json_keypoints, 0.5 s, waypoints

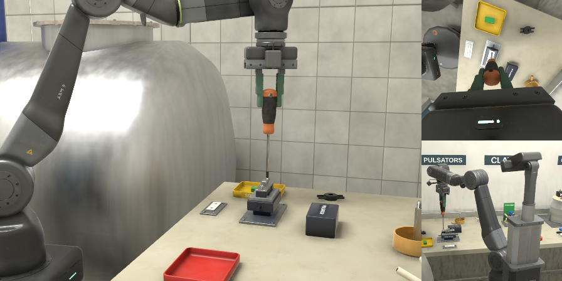R 590 210 253, 0 0 -100, 97 24 0, 31. Camera 661 -903 367, -18 97 -18, 98 18 0
{"arm": {"points": [590.1, 209.7, 373.2, 565.1, 204.2, 253.2, 614.6, 216.2, 253.2]}}

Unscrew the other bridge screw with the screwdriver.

{"arm": {"points": [591.3, 211.3, 368.7, 580.6, 197.3, 248.8, 601.0, 225.6, 248.7]}}
